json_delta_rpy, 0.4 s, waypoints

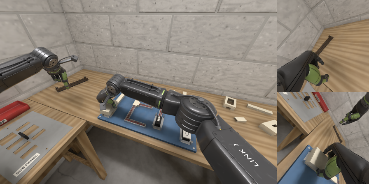R 515 253 69, 27 -7 -96, 19 98 -1, 34, tips 14 14 124, 15 81 125, 6 45 63, -10 43 56, -22 42 51. L 563 514 151, 0 0 -100, -76 -65 0, 22, tips 15 -21 124, 15 -73 125, 6 -43 74, -10 -40 66, -21 -39 59. Base. Camera 109 18 492, 79 12 -60, 16 -99 0

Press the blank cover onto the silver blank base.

{"right": {"position": {"x": 0.1, "y": -0.3, "z": -13.5}, "grip": 0.20, "thumb": {"thumb_x": 1.4, "thumb_y": 24.2, "thumb_z": -4.8}, "index": {"index_x": 2.1, "index_y": -24.3, "index_z": -4.7}, "middle": {"middle_x": 0.0, "middle_y": -0.5, "middle_z": 0.3}, "ring": {"ring_x": -0.3, "ring_y": -0.5, "ring_z": 0.1}, "little": {"little_x": 0.7, "little_y": -0.9, "little_z": 0.7}}, "left": {"position": {"x": 0.1, "y": 0.0, "z": 0.5}, "rotation": {"roll": 0.1, "pitch": -0.1, "yaw": 0.0}, "thumb": {"thumb_x": 0.2, "thumb_y": 0.4, "thumb_z": -0.6}, "index": {"index_x": -0.1, "index_y": -0.5, "index_z": 0.0}, "middle": {"middle_x": 0.0, "middle_y": -0.3, "middle_z": -0.4}, "ring": {"ring_x": 0.0, "ring_y": 0.0, "ring_z": -0.2}, "little": {"little_x": 0.2, "little_y": 0.0, "little_z": 0.0}}}
